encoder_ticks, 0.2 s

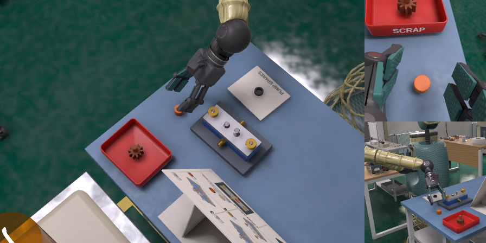R joints 125 43 62 118 -112 -60 -97, 783 -118 85, 68 8 -73, 3 -100 -9, 65. Torso joints 432. Camera 999 560 1360, -13 -43 -89, -93 38 -4
3475,2541,2756,3396,776,1369,949,65,432

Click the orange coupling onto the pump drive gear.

3476,2545,2743,3404,751,1389,872,65,433
